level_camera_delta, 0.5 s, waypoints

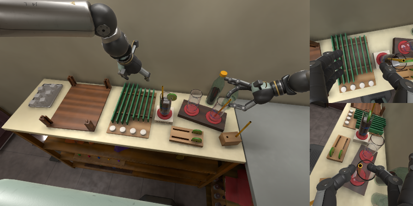R 334 509 410, -74 65 17, -4 -29 96, 23, tips 0 -21 145, 23 96 135, 0 20 147, -23 98 133. L -78 453 505, 17 90 39, 92 0 -39, 78, tips 0 48 145, 23 -47 147, 0 -47 147, -23 -46 146. Base. Head 8 52. Camera 721, 0 79 61, 100 0 0

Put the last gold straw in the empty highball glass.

R502466496498500501501t500499500i500507494m500500500r500503497 L500500500500500500501t500500500i500500500m500500500r500501500 B500500500 E501500
